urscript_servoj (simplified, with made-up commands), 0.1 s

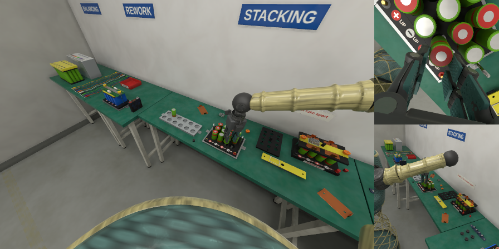R joints 118 43 55 122 -80 -68 57, 617 -150 103, 0 0 -100, 24 -97 1, 31. Torso joints 593. Camera 131 13 644, 70 12 -70, 17 -99 0
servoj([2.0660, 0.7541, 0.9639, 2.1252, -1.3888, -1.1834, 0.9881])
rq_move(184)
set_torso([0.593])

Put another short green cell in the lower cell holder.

servoj([2.0650, 0.7508, 0.9607, 2.1247, -1.3928, -1.1827, 0.9910])
rq_move(204)
